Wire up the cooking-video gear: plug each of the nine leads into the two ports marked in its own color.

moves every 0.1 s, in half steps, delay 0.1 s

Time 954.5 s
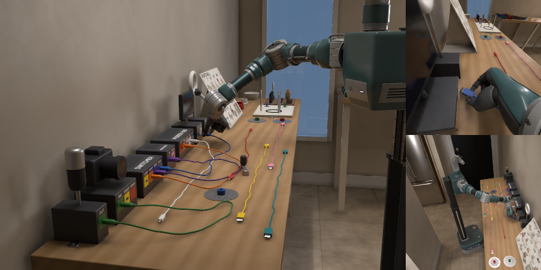C513 R504606705459586530558499582005t518533624i516561625m507545562r490543556l478541551e576523690

R506456470503462495500
R506436470505458495500
R505412473503462495500
R505402475503466493500
R504414481503472495500t501512496
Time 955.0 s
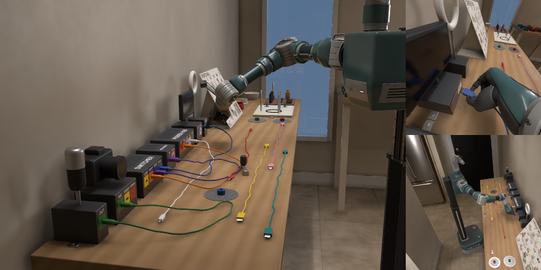C513 R505594698454587519530495595005t517533624i516561625m507545562r490543556l478541551e588521696

R505442485503478495500t501515495i503485494
R504486491504484497500t501518494i503482493
R503522493502490500500t501512496i502488496
R502556498
R500570498
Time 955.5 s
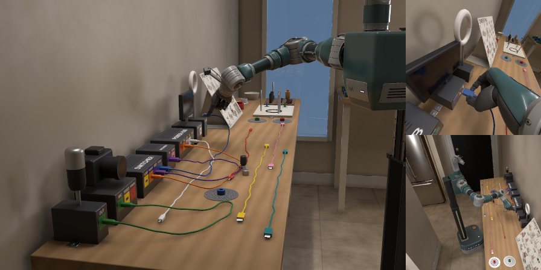C513 R505584695454588513513492599005t517533624i516560625m507545562r490543556l478541551e595520698

R502574498
R502562498500500500500e472502493
R504544497e478500492
R502526500
R504512499
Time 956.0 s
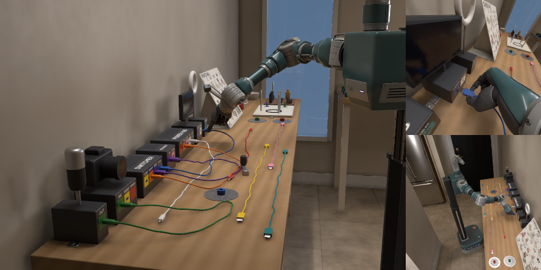C513 R505600695454588513512492599005t517533624i516560625m507545562r490543556l478541551e589521696

hold
R502498498
hold
hold
R498500498498500500500t501515496i502485495
R494500499496502503500t501515495
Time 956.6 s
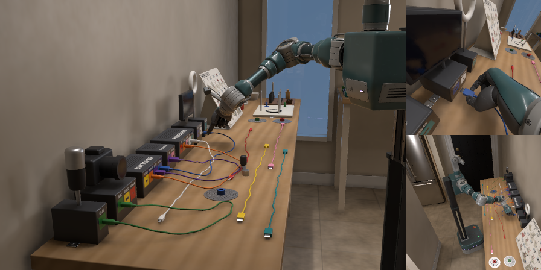C513 R505601695454588512512492599005t517533624i516560625m507545562r490543556l478541551e588522696

R490500500495504503500t501516495i503484494
R492500500i503484494
R496500499496502501500
R500498500
hold
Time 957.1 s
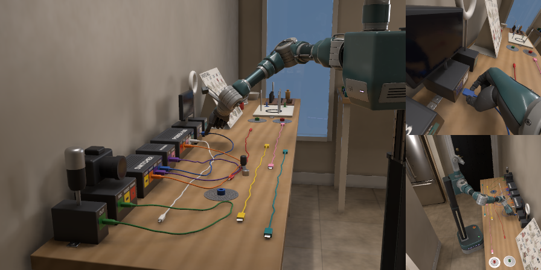C513 R503602695453588510514496599005t517533624i516560625m507545562r490543556l478541551e587522696

hold
hold
R500498500
R498496500
R496496501
R494498501
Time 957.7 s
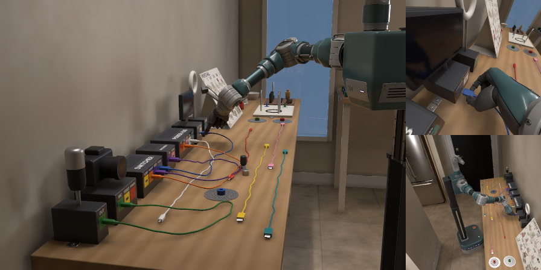C513 R502602696453588510515496599005t517533624i516560625m507545562r490543556l478541551e587522696

R494498501
R496498501
R495496497
R495498497t503519493i503480492
R495498497t504523491i504477490
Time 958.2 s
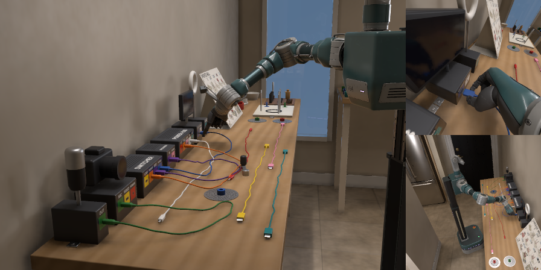C513 R501601696453588510515497599005t516533624i516560625m507545562r490543556l478541551e586522695

Rt504526489i504473488
R497498496t505530487i506471486
Rt505532485i507467483
Rt506534484i507466482
hold
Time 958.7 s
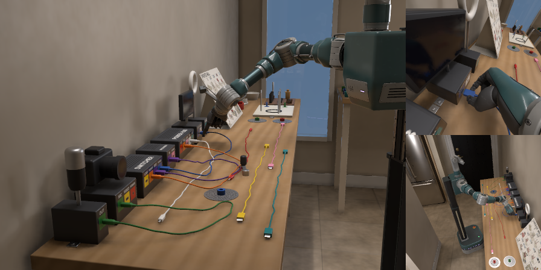C513 R501601696453588510515496599004t515534624i516560625m507545562r490543556l478541551e586521695

hold
hold
R494500491502504502500
R489500486502510502500
R488500492500510502500
R488498502
